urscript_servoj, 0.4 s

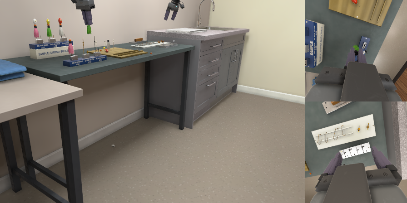R joints 35 92 -99 119 -6 -27 93, 256 -450 1043, 34 0 -94, 0 -100 0, 94. L joints -10 81 -39 114 -42 -15 22, 238 395 1026, 3 -19 -98, -99 -15 0, 12. Torso joints 720. Base. Camera -908 1319 1099, 56 -75 -35, -80 -60 3
servoj([0.6081, 1.6089, -1.7292, 2.0772, -0.1120, -0.4657, 1.6189]) # right
rq_move(0) # right
servoj([-0.1682, 1.4203, -0.6745, 1.9827, -0.7345, -0.2636, 0.3925]) # left
rq_move(222) # left
set_torso([0.720])
set_base([0.000, 0.000, 0.0000])

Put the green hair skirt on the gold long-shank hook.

servoj([0.6081, 1.6095, -1.7291, 2.0777, -0.1121, -0.4668, 1.6188]) # right
servoj([-0.2964, 1.7373, -0.7875, 2.0003, -0.4514, -0.0173, 0.1809]) # left
rq_move(228) # left
